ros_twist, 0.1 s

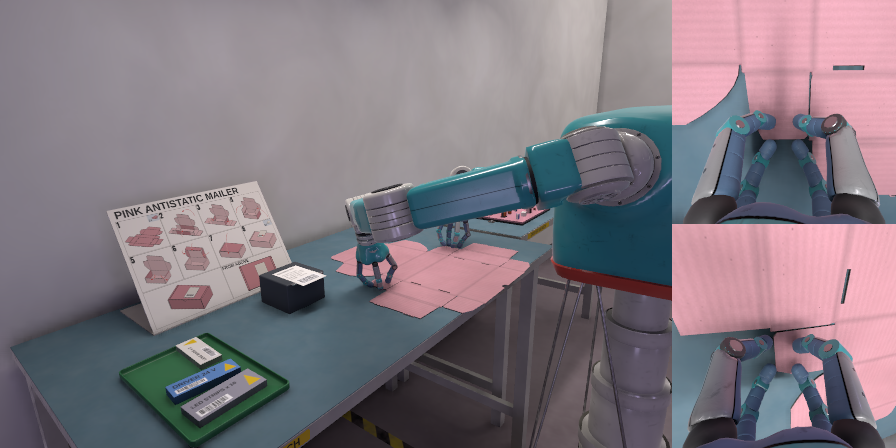R 554 -185 818, -1 26 -97, 70 69 18, 34, tips 0 -26 124, 21 0 123, 0 21 123, -21 0 123. L 542 190 816, -1 -26 -97, -69 -70 19, 30, tips 0 22 123, 21 0 123, 0 -21 123, -22 0 123. Base. Camera -169 1026 1282, 69 -67 -27, -71 -71 -5

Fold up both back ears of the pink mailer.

right_twist: {linear: {x: 0.003, y: 0.002, z: 0.041}, angular: {x: 0.60, y: 0.02, z: 0.02}}
right_gripper: {position: 0.034}
right_thumb: {thumb_x: 0.000, thumb_y: 0.000, thumb_z: 0.000}
right_index: {index_x: 0.000, index_y: 0.000, index_z: 0.000}
right_middle: {middle_x: 0.000, middle_y: 0.000, middle_z: 0.000}
right_ring: {ring_x: 0.000, ring_y: 0.000, ring_z: 0.000}
left_twist: {linear: {x: 0.002, y: -0.005, z: 0.043}, angular: {x: -0.65, y: 0.01, z: 0.01}}
left_gripper: {position: 0.032}
left_thumb: {thumb_x: 0.000, thumb_y: 0.000, thumb_z: 0.000}
left_index: {index_x: 0.000, index_y: 0.000, index_z: 0.000}
left_middle: {middle_x: 0.000, middle_y: 0.000, middle_z: 0.000}
left_ring: {ring_x: 0.000, ring_y: 0.000, ring_z: 0.000}
cmd_vel: {linear: {x: 0.000, y: 0.000}, angular: {z: 0.00}}
